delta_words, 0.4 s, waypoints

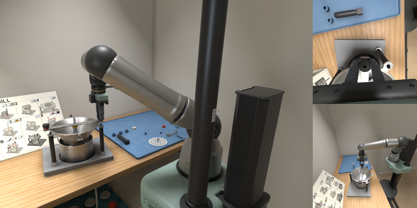R -265 366 969, 0 100 0, 56 0 -83, 26. Base. Camera 567, 1 29 96, 100 -2 0

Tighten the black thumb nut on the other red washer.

R near 2 cw 44 close 26 B500500500
